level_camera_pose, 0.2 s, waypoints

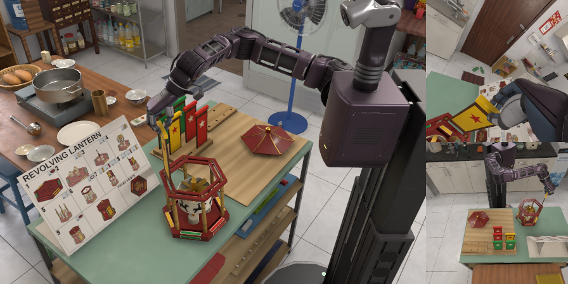R -150 641 874, -2 100 2, -93 -2 -37, 8, tips 13 27 104, 20 48 105, 5 47 106, -8 34 51, -17 31 47. Base. Camera 1049, 0 62 78, 100 0 0
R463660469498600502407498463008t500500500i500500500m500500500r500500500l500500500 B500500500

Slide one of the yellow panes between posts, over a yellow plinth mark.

R463662468496600503407498464000t501508498i499497499m500497499l501500500
